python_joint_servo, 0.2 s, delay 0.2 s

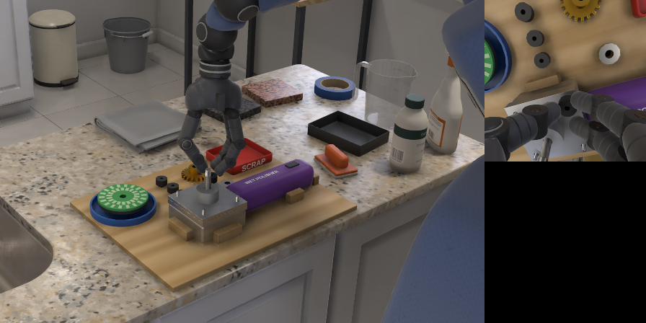R joints 132 21 -125 106 -55 39 -72, 708 -25 1027, -10 11 -99, -38 -92 -7, 9, tips 0 -16 176, 15 15 178, -15 15 178. Torso joints 564. Base. Camera -369 880 1784, 65 -60 -47, -66 -75 4
arm.servo_j([2.311, 0.362, -2.179, 1.850, -0.967, 0.680, -1.265])
arm.gripper.move(0.009)
arm.move_thumb(0.000, -0.016, 0.176)
arm.move_index(0.015, 0.015, 0.178)
arm.move_middle(-0.015, 0.015, 0.178)
torso.move(0.564)
base.move(0.000, 0.000, 0.000)

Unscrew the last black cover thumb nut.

arm.servo_j([2.247, 0.396, -2.087, 1.838, -1.077, 0.647, -0.467])
arm.gripper.move(0.010)
arm.move_index(0.015, 0.016, 0.178)
torso.move(0.565)
